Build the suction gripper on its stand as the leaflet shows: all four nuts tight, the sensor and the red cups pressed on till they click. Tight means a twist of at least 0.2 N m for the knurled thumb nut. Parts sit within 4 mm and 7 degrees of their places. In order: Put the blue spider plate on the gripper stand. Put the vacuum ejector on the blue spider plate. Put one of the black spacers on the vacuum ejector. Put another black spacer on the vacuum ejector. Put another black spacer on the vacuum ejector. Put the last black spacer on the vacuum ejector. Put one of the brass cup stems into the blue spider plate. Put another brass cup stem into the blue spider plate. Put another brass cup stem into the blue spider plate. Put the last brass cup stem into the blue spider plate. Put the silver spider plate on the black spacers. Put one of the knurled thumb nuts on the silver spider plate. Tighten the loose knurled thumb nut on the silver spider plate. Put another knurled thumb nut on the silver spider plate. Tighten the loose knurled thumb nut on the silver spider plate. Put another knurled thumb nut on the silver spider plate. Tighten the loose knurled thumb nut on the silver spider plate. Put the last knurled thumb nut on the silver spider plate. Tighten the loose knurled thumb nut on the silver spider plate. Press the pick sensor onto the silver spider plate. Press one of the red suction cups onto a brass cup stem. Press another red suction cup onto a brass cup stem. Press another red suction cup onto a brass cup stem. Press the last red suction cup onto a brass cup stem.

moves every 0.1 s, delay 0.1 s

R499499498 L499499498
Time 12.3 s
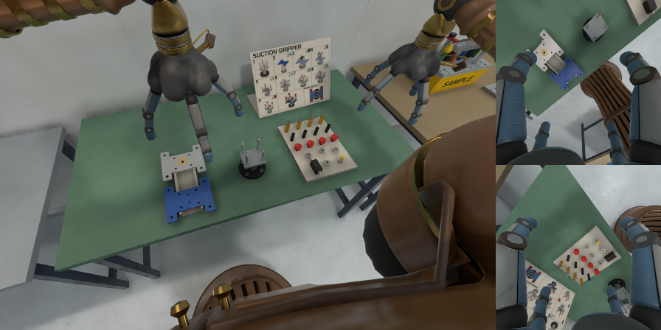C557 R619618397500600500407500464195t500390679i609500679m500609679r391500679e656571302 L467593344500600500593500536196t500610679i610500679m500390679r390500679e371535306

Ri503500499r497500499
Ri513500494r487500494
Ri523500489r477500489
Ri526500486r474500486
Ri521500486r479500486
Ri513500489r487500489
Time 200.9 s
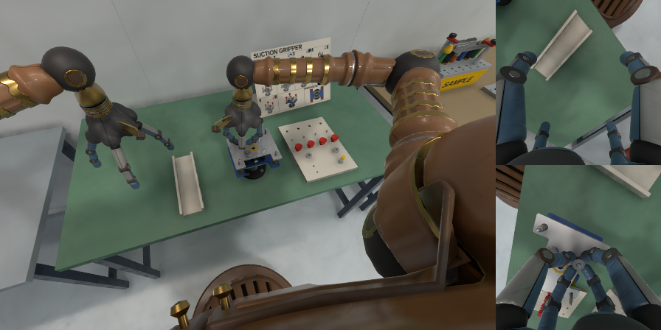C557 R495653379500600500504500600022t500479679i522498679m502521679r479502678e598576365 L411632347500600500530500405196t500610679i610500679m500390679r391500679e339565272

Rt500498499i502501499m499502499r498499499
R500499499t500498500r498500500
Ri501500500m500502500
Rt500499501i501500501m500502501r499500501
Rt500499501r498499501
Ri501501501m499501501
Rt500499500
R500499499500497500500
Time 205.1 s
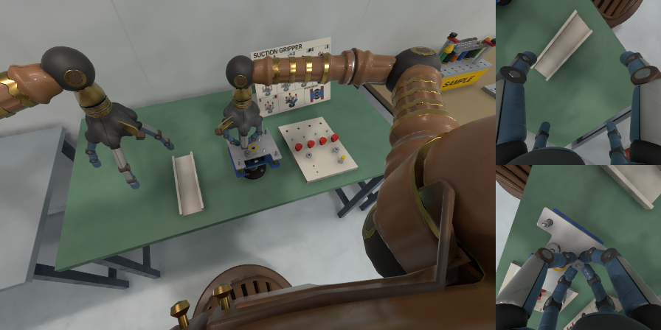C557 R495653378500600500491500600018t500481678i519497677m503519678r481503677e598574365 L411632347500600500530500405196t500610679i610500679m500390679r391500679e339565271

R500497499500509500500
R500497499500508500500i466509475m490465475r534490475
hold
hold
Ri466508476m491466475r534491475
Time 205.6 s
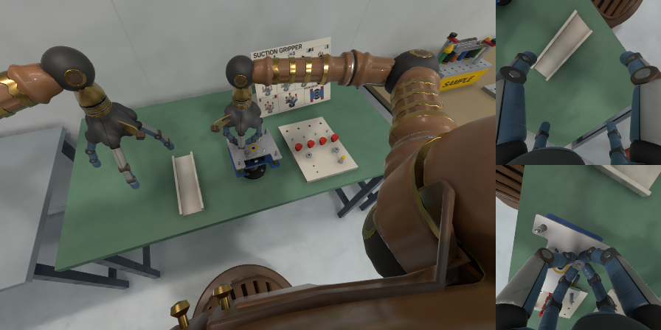C557 R495653378500600500505500600018t500481678i519496677m505518677r481504677e598576365 L411632347500600500530500405196t500610679i610500679m500390679r391500679e339565271

Rt500512493i483504490m496483490r517496490
Rt500499500i499500500m500499500r501500500
Ri501500500m500501500r499500500
R500498498t500499500i501501500m499501500r499499500
Rt500499499i502501499m499502499r499499499
Rm499501499r499499499
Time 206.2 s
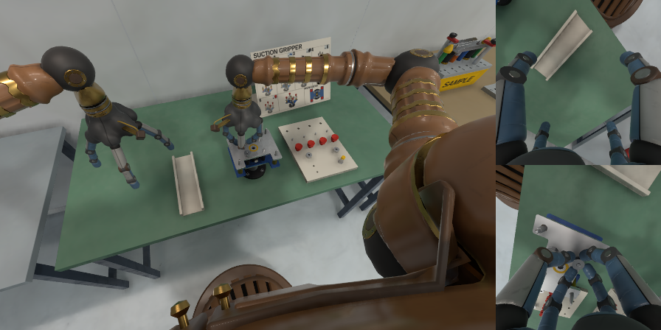C557 R495653378500600500506500600024t500478678i521495678m505521678r479504678e598576365 L411632347500600500530500405196t500610679i610500679m500390679r391500679e339565272

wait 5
R500500499
hold
hold
R501498499t500499500
R501489499i501500500m500501500r499500500
R501477499e501488501
R502465499t500499501i502501501m499503501r498499501e502481501
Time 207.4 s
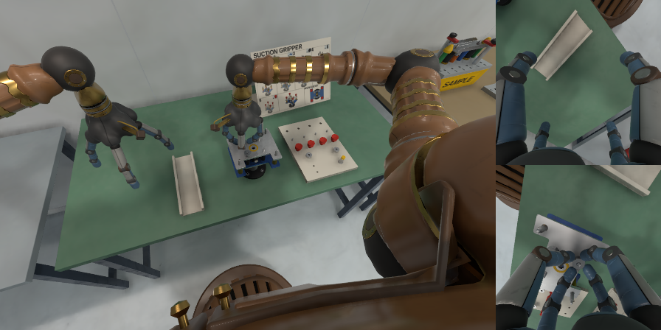C557 R495651378500600500506500600025t500477677i522496677m505522677r478504677e598575365 L411632347500600500530500405196t500610679i610500679m500390679r391500679e339565272

R505459499500499500500t500498501i503503501m497503501r497498501e504476500
R512463500500492500500t500497501i503503501m496503501r497497501
R519472501500483500500i502503501
R522484502500472500500
R522494501500464500500m499501500r499499500e516498491
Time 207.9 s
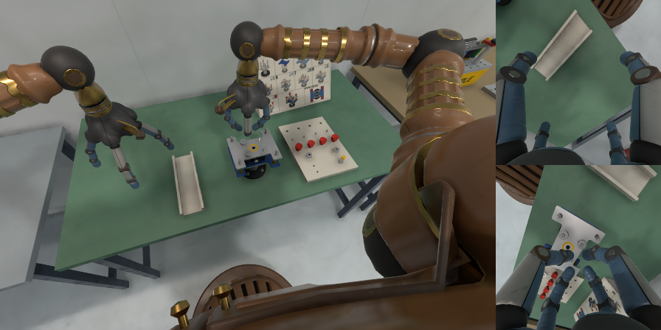C557 R500632379500600500493500600032t500474678i526499678m501525678r474501678e604564364 L411632347500600500530500405196t500610679i610500679m500390679r391500679e339565272

R522501501500461499500e516501491
R524505502500460499500i501500500e517503490
R526508502500460499500e521508487
R528510501500460500500e522507485
R529511501500459500500
